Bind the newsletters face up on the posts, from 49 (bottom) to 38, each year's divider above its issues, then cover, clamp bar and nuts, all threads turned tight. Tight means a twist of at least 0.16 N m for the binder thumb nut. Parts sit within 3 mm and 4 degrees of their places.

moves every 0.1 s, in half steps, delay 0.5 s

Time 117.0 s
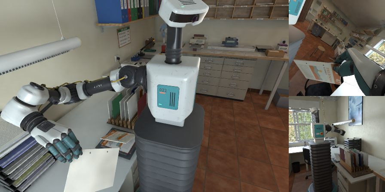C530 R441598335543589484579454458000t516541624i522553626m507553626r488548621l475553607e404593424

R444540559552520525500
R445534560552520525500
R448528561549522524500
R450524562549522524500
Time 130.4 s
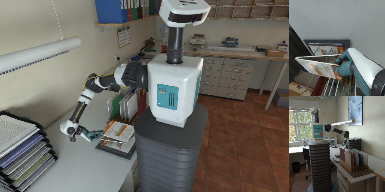C530 R420684447592507539493600499000t515539624i521552626m507553625r488549621l475553607e421598464

R502496499
R502496499501500502500
R502498499502500503500
R502500499503498505500
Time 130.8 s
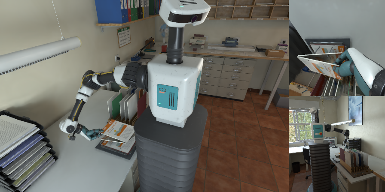C530 R420682447592507539493600499000t515539624i521552626m507552625r488549621l475553607e419593464

R503504501503498505500
R504506500503500505500
R502510499
R502512499
R502514499
R502516499
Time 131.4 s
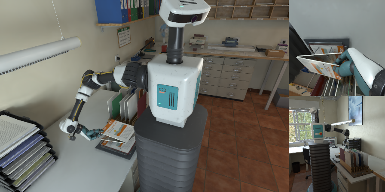C530 R420682447591508540491600500000t515539624i521552626m507552625r488549621l475553607e419592464

R502514496
R502512496
R503506498
R502504499
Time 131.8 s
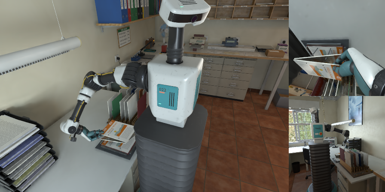C530 R420685447591510540489599501000t515539624i521551626m507553625r488550621l475553607e421596465

R502500499
hold
hold
R502494499
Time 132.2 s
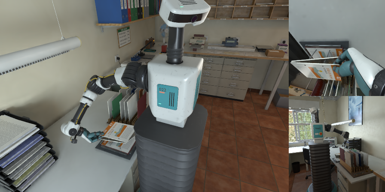C530 R420688447591509540489599501000t515539624i521551626m507553626r488551621l475553607e424602465

R502490499
R501484497501500502500
R501480497
R500474500
R502472499
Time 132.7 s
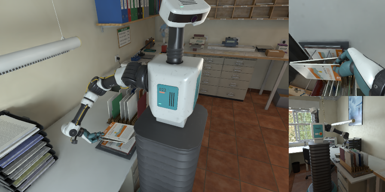C530 R420689448591509540489599501000t514539624i521551626m507553626r488551622l475553607e425604465

R502472499
R502476496
R501480497
R502486496
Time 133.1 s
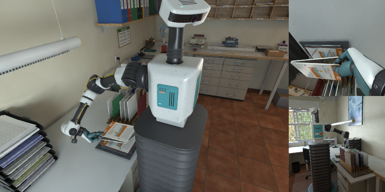C530 R420687447591510540489599501000t514539624i521551626m507553626r488551622l475553607e423600465

R503490498502500499500
hold
R502494499
hold
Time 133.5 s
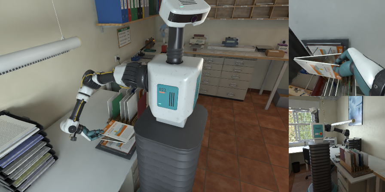C530 R420683448591510540489599501000t515539624i521551626m507553625r488550621l475553607e418592464

hold
hold
R502496499501500502500
R502496499502500503500
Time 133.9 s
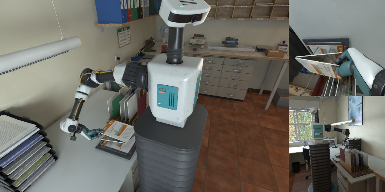C530 R420682447591510540489599502000t515539624i521551626m507553625r488550621l475553607e417589463

R501498497503498505500
R501498497505498504500
R503502498505498504500
R503506498
R502510499
R502512499501500502500
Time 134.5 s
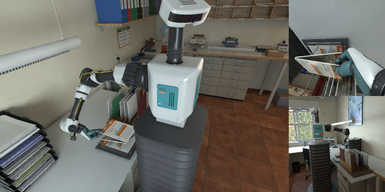C530 R420682447591511540487599502000t515539624i521551626m507553625r488550621l475553607e417589463

R502514499
R502514499
R502514499
R503512498
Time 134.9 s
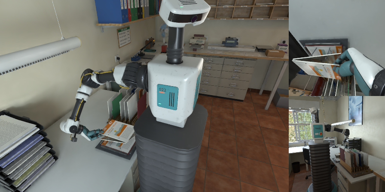C530 R420684447590512542485599504000t515539624i521551626m507553625r488550621l475553607e418590463

R503508498
R501504497
hold
hold
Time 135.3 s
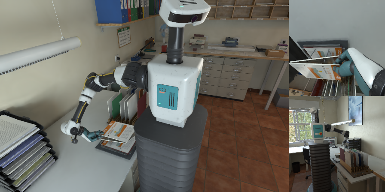C530 R420687447590512542485599504000t514539624i521551626m507553626r488551622l475553607e422597465

hold
R502494499
R502490499
R502484499
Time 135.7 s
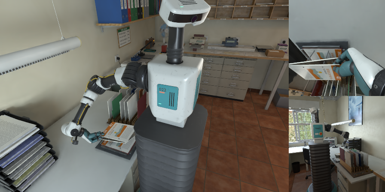C530 R420689447590512542485599504000t514539624i521551625m507553626r488552622l475553607e424602465

R502480499
R500474500
R502472499
R501472497
R502476496
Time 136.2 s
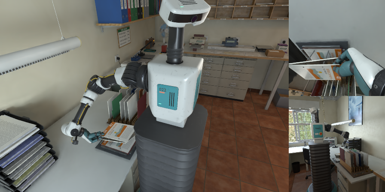C530 R420689448590512542485599504000t514539624i521551625m507553626r488552622l475553607e424601465

R502480496
R503486498
R503490498
hold
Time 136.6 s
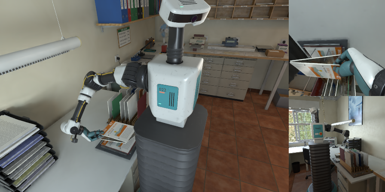C530 R420685448590512542485599504000t514539624i521551626m507553626r488551622l475553607e420594464

R502494499
hold
hold
hold
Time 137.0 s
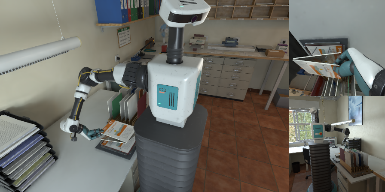C530 R420682447590512542484599504000t514539624i521551626m507553625r488551622l475553607e416587462

hold
R502494499
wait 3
R502496499501500502500
R503498498504500502500
R503500498505500504500
R503502498503500505500
R502506499
R500510500502498503500
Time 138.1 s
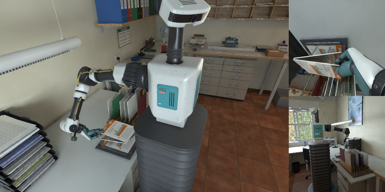C530 R420682447590512542484599504000t514539624i521551626m507553625r488551622l475553607e415586461

R502512499
R502514499
R503514498
R503514498
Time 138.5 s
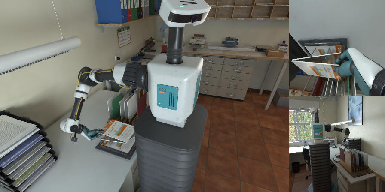C530 R421683447590514542482598506000t514539624i521551625m507553625r488551622l475553607e416587462

R503512498
R501508497
R501504497
hold
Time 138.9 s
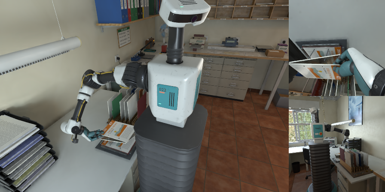C530 R420686447589515543481598506000t514539624i521551625m507553626r488552622l475553607e420593465

hold
hold
hold
R502494499
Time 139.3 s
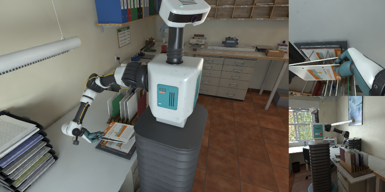C530 R420689447589514543481598506000t513539624i521551625m507554626r488552622l475553607e423600466

R502490499
R500484500
R499478498
R500474500
R502472499
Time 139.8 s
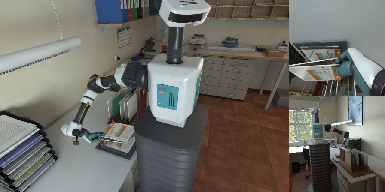C530 R420689447589515543481598506000t513539624i521550625m507554626r488553622l475553607e424601466

R502472499
R502474496
R502480496
R504486495
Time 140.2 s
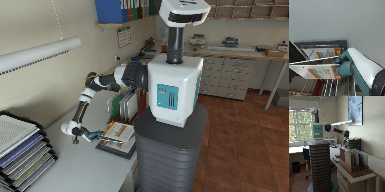C530 R420687447589515543481598506000t513539624i521551625m507554626r488552622l475553607e422597465

R503490498
hold
hold
hold
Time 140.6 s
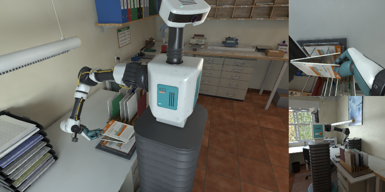C530 R420683447589515543481598506000t513539624i521551625m507553626r488552622l475553607e416586462

R502496499503502501500
R502496499504502502500
R503498498505500504500
R503498498505500504500
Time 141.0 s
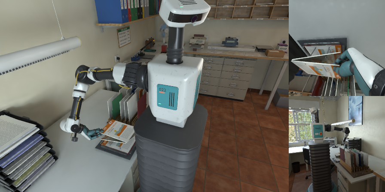C530 R420682447589515543481598506000t514539624i521551625m507553626r488551622l475553607e414583459

R501502497503500505500
R501504497
R502508499502500503500
R503512501
R502514499
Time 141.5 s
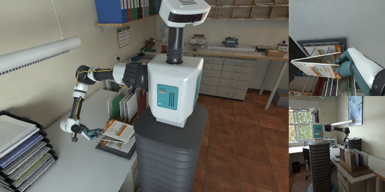C530 R420682447589515543479598508000t514539624i521551625m507553626r488551622l475553607e414583460

R502516499
R503514498
R503512498
R502508499
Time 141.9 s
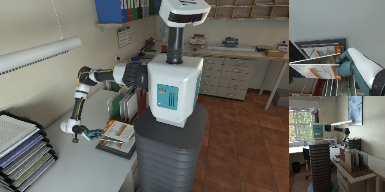C530 R420684447588517543477597509000t513539624i521551625m507553626r488552622l475553607e416587462

R501504497
hold
hold
hold
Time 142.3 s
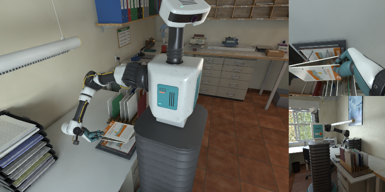C530 R421688447589517543477597510000t513539624i521550625m507554626r488553622l475553607e421596465

hold
hold
R502498499
hold
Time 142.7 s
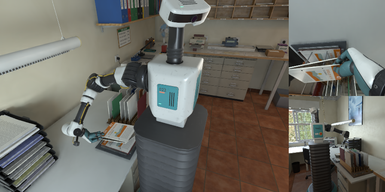C530 R420689447588517543477597510000t512539624i521550625m507554626r488553623l475553607e423599466

hold
R501496497
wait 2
R501494497
R502490499
R500484500
R500478500
R499474498
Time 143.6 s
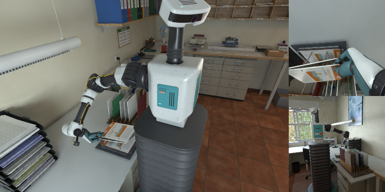C530 R420689447589517543477597510000t512539624i521550625m507554626r488553623l475553607e423600466

R501470497
R502472499
R503474498
R503480498
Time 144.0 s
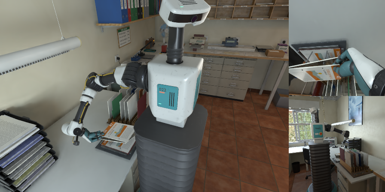C530 R420688447588517543477597510000t512539624i521550625m507554626r488553623l475553607e422597466

R502484496
hold
hold
R502494499500500500500
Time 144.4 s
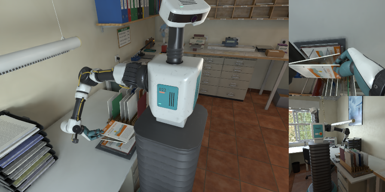C530 R420684447588517544477597510000t513539624i521550625m507554626r488553622l475553607e416587462

hold
hold
hold
hold
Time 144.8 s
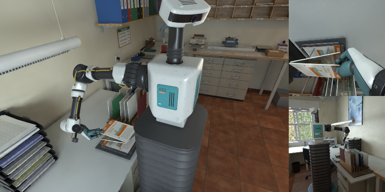C530 R420682447588517544477597510000t513539624i521550625m507553626r488552622l475553607e412580457

R503492501
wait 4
R503496501504500502500
hold
R504498500503498505500
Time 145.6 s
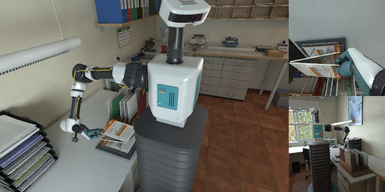C530 R420682447588517544477597510000t513539624i521550625m507553626r488552622l475553607e411579456

R502502499503498505500
R502506499503500505500
R502510499
R503512501501500502500
R503514501
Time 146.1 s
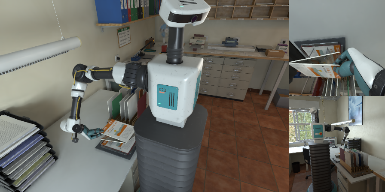C530 R420682447588517544476596511000t513539624i521550625m507553626r488552622l475553607e412580457

R503514498
R503514498
R502512496
R502508499
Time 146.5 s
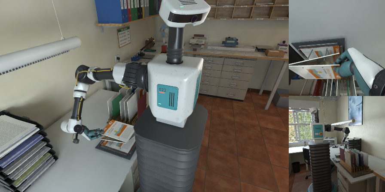C530 R420684447587519545473596512000t513539624i521550625m507554626r488553622l475553607e414584460

R502504496
R503500498
hold
hold
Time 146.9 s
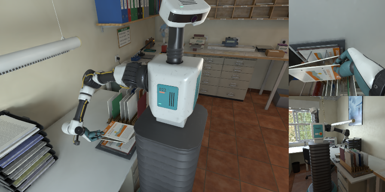C530 R421687447587519545473596512000t512539624i521550625m507554626r488553623l475553607e420593465

hold
hold
R501496497
R501498497
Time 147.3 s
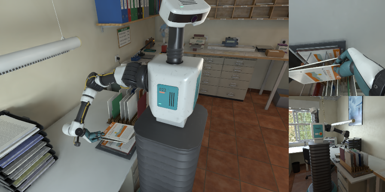C530 R421689447587519545473596512000t512539624i521550625m507554626r488554623l475553607e423597466

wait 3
R502492499
R500490500
R499484498
R497478499
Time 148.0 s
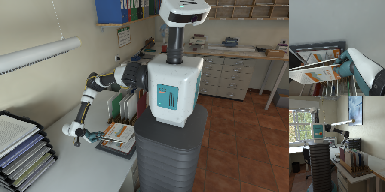C530 R421690447587519545473596512000t512539624i521550625m507554626r488554623l475553607e423598466

R498472501
R500470500
R501472497
R502474496
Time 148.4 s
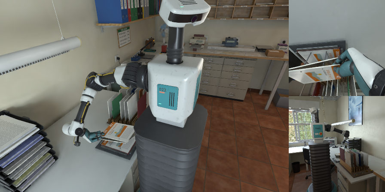C530 R421689447587519545473596512000t512539624i521550625m507554626r488554623l475553607e422597466

R502480496
R505486497
R503490498
hold
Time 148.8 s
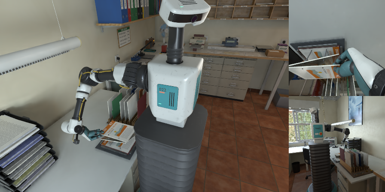C530 R420684447587519545473596512000t512539624i521550625m507554626r488553623l475553607e416587462

hold
hold
hold
R501492497500502500500
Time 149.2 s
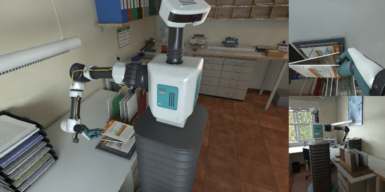C530 R421682447587519545473596512000t512539624i521550625m507554626r488553622l475553607e410577454

R500490493499502498500
R499488479500504496500
R501484467499504494500
R502480448500506496500
R498472434501506497500
R498464418500508500500
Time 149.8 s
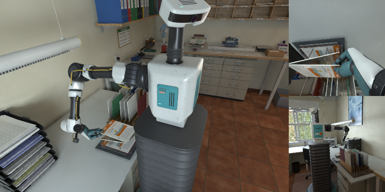C530 R420682447587519544473596512000t512539624i521550625m507554626r488553622l475553607e409576452

R495460412501506502500
R493458418502506503500
R496462430
R497470451501504502500
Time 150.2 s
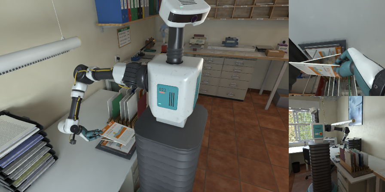C530 R420680441589517542476596511000t513539624i521550625m507553626r488552622l475553607e413582458

R499478466
hold
R501492495500500500500r501495498
hold
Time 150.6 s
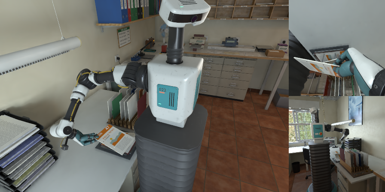C530 R418674425591518538475596513000t513539624i521551625m507552625r488550621l475553607e415590458

hold
Rr500496498
hold
hold
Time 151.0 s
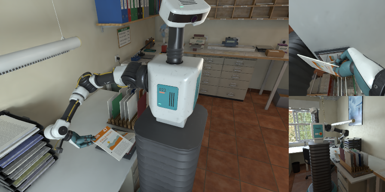C530 R418669417591519537474596514000t514538624i521551625m507552625r488549621l475553607e415594457

R503498501
hold
hold
hold
hold
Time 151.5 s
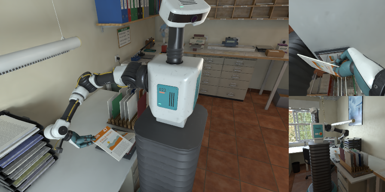C530 R418669417591519537474596514000t514538624i521551625m507552625r488549621l475553607e415593457

B497505501
B492515504
B486526507
B481534509
B477541510
B475546512
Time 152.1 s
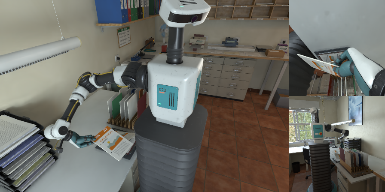C530 R418670417591519537474596514000t514538624i521551625m507552625r488549621l475553607e415593457

B473549513
B474548513
B475545512
B478540510
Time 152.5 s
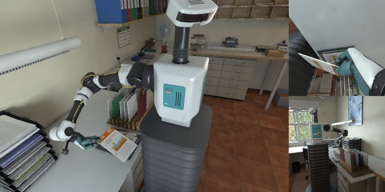C530 R428670416590519539474596513000t514538624i521551625m507552625r488549621l475553607e425593456

B482533508
B488523506
B493513504
hold
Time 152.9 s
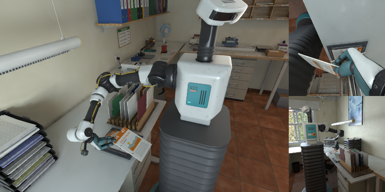C530 R451669414589520542473596512000t514538624i521551625m507552625r488549621l475553607e446593454

hold
hold
hold
hold
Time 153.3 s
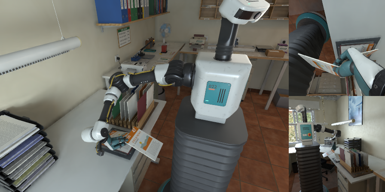C530 R467669414588520544473596511000t514538624i521551625m507552625r488549621l475553607e461594453

hold
hold
hold
hold
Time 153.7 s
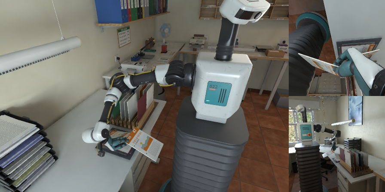C530 R467670414588519544473596511000t514538624i521551625m507552625r488549621l475553607e462594453

Rl499512502
Rl499513503
Rl499513502
Rl501514501
